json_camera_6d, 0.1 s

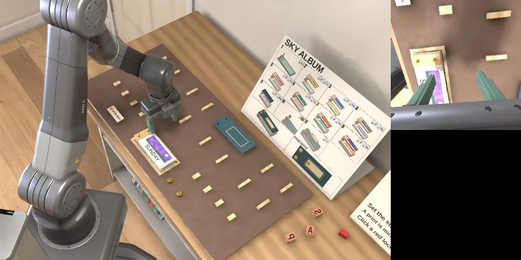R -100 -22 1419, 0 60 80, 81 -46 35, 72. Base. Camera 1208, 0 -60 -80
{"arm": {"position": [-0.100, -0.022, 1.419], "rotation": [-0.580, -0.653, 0.487, 0.815, -0.465, 0.347], "gripper": 0.072}, "base": [0.000, 0.000, 0.000]}

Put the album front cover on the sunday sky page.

{"arm": {"position": [-0.049, -0.029, 1.423], "rotation": [-0.586, -0.649, 0.486, 0.810, -0.470, 0.350], "gripper": 0.072}, "base": [0.000, 0.000, 0.000]}
